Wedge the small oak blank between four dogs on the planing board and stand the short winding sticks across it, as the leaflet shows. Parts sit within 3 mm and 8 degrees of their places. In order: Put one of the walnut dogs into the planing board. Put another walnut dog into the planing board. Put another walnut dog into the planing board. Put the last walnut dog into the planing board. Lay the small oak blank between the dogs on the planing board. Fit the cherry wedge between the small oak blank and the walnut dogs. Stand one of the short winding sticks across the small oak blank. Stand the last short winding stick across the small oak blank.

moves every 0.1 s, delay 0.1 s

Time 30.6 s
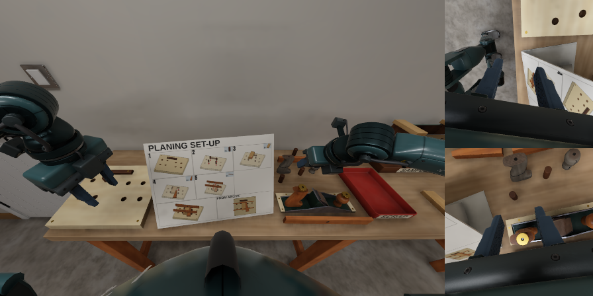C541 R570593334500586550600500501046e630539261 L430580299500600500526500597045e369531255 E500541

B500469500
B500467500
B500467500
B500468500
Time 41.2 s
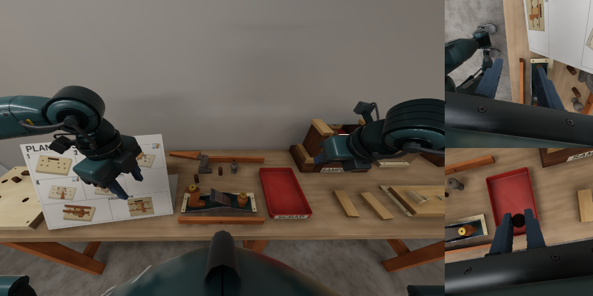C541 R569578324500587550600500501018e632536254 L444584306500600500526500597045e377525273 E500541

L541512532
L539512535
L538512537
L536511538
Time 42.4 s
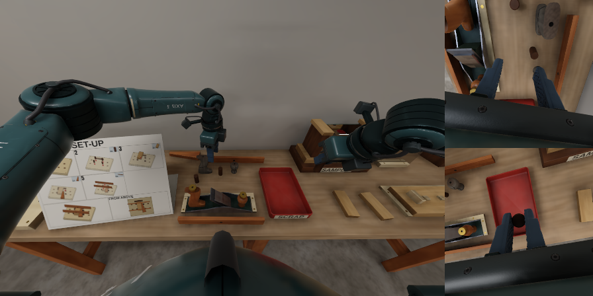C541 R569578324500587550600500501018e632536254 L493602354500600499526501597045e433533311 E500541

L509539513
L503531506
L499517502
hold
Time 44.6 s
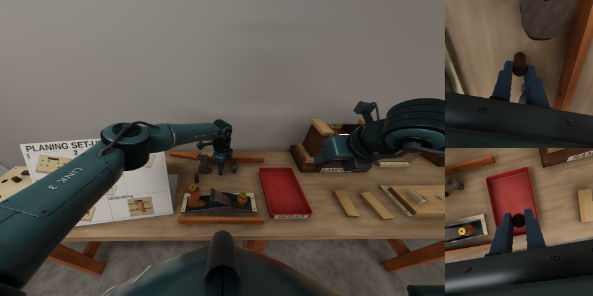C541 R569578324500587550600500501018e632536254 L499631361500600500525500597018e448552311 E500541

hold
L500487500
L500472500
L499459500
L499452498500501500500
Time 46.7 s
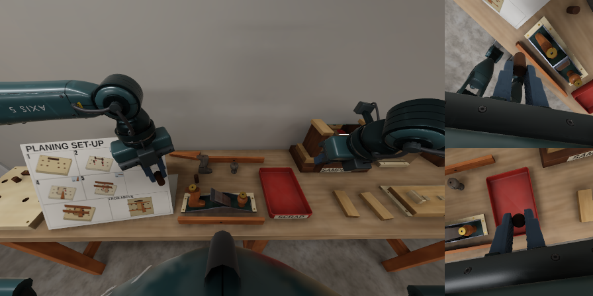C541 R569578324500587550600500501018e632536254 L455581310501600501586499551018e384523283 E500541

L450514487499516501500
L450514489499515500500
L450515490499516500500
L450515490500516501500
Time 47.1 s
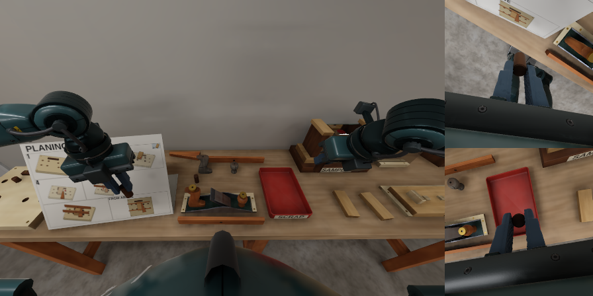C541 R569578324500587550600500501018e632536254 L433586305501600500596499529018e370532262 E500541

L453514490500515501500
L456513490500514500500
L466509493500510500500
L478506496500507501500
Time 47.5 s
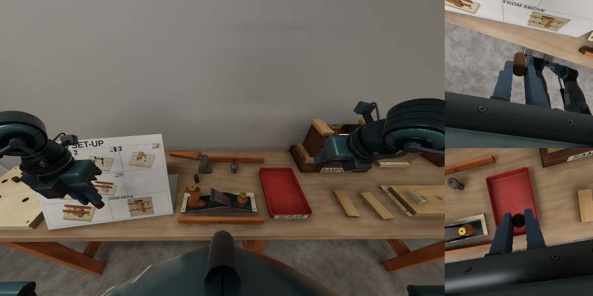C541 R569578324500587550600500501018e632536254 L412592300501600500600499507018e365540241 E500541

L490503498
hold
hold
hold
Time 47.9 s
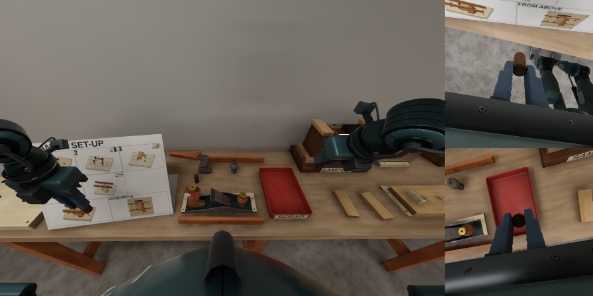C541 R569578324500587550600500501018e632536254 L406594299500600500600500500018e365541236 E500541

B500501500
B500502500
B500504500
B500506500
B500509500
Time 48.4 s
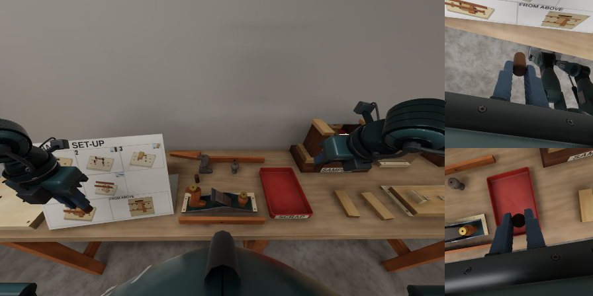C541 R569578324500587550600500501018e632536254 L406594299500600500600500500018e365541236 E500541

B500511500
B500513500
B500515500
B500517500
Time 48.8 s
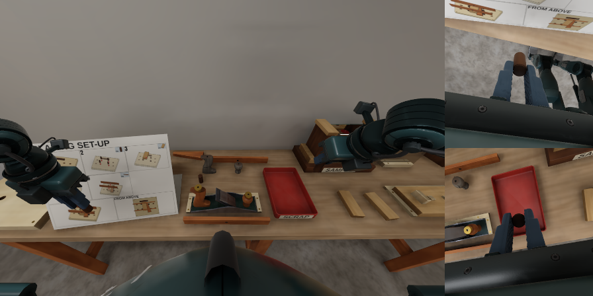C541 R569578324500587550600500501018e632536254 L407594299500600500600500500018e365541236 E500541

B500519500
B500520500
B500522500
B500524500
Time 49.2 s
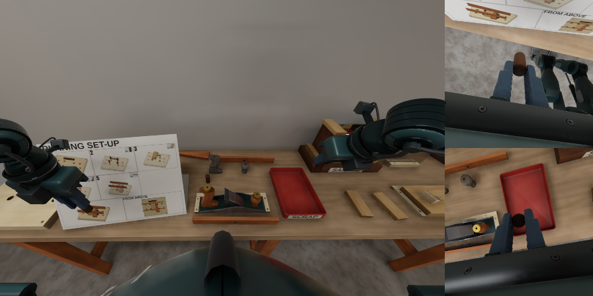C541 R569578324500587550600500501018e632536254 L407594299500600500600500500018e365541236 E500541

B500526500
B500528500
B500529500
B500531500
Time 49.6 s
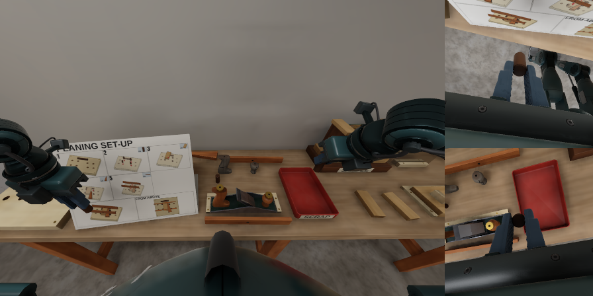C541 R569578324500587550600500501018e632536254 L407594299500600500600500500018e365541236 E500541

B500532500
B500533500
B500534500
B500536500
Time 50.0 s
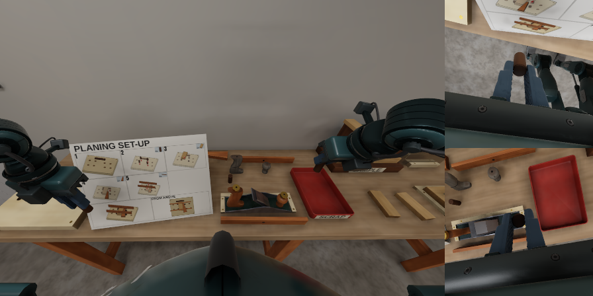C541 R569578324500587550600500501018e632536254 L407594299500600500600500500018e365541236 E500541

B500536500
B500537500
B500538500
B500539500
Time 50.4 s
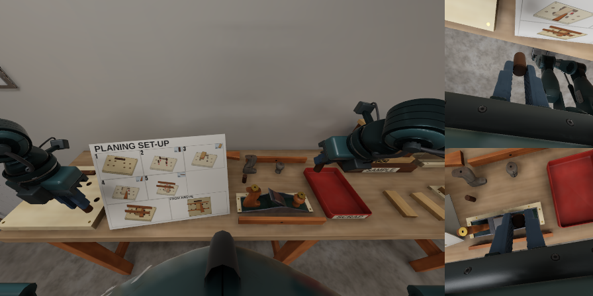C541 R569578324500587550600500501018e632536254 L406594299500600500600500500018e365541236 E500541

B500539501
B500540501
B500539500
B500540500
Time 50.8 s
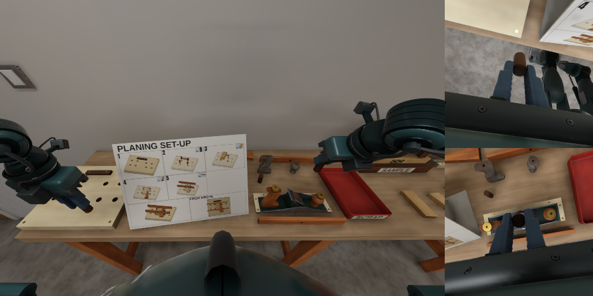C541 R569578324500587550600500501018e632536254 L407594299500600500600500500018e365541236 E500541

B500540500
B500540500
B500539500
B500539500
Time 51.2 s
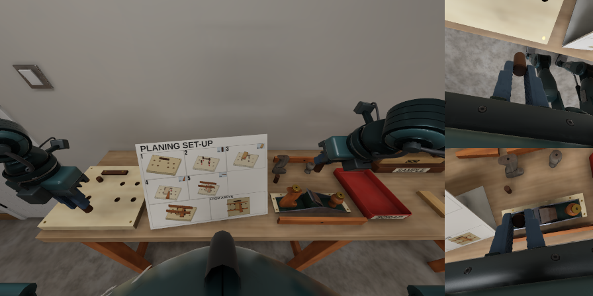C541 R569578324500587550600500501018e632536254 L407594299500600500600500500018e365541236 E500541

B500539500
B500539500
B500538500
B500537500
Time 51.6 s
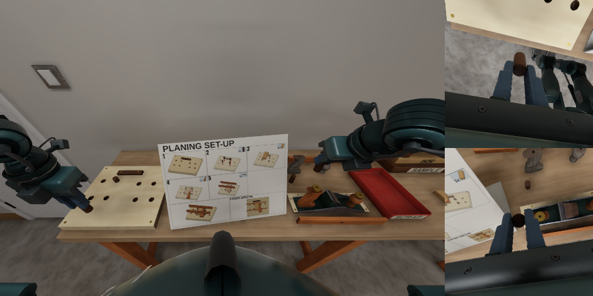C541 R569578324500587550600500501018e632536254 L407594299500600500600500500018e365541236 E500541

B500536500
B500535500
B500534500
B500533500
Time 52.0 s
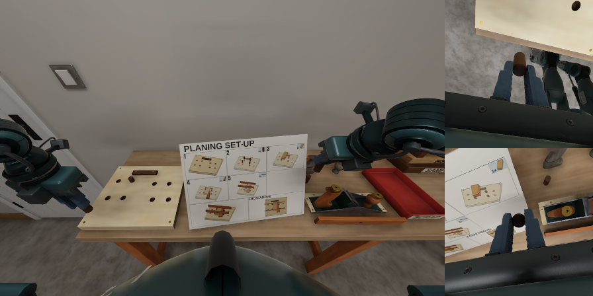C541 R569578324500587550600500501018e632536254 L407594299500600500600500500018e365541236 E500541

B500531500
B500530500
B500529500
B500527500
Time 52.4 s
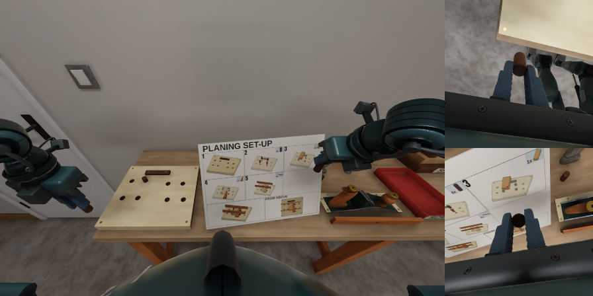C541 R569578324500587550600500501018e632536254 L407594299500600500600500500018e365541236 E500541

B500525500
B500524500
B500522500
B500520500
